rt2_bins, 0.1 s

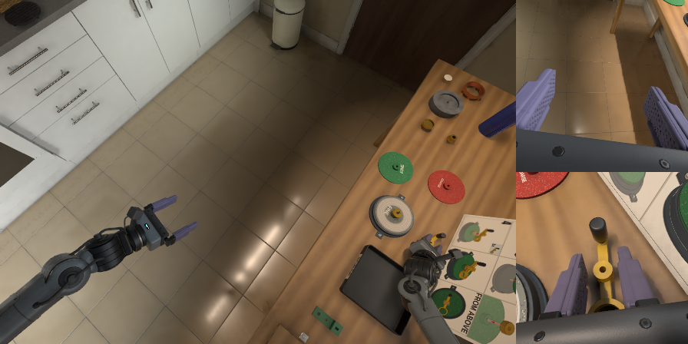R 228 -625 32, 36 -73 -58, -89 -45 0, 34. L 395 192 219, 47 -73 -50, -83 -56 4, 94. Camera 216 -7 930, 37 -5 -93, -12 -99 0

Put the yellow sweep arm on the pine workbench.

0 128 128 128 128 128 128 142 128 128 128 128 128 128 0
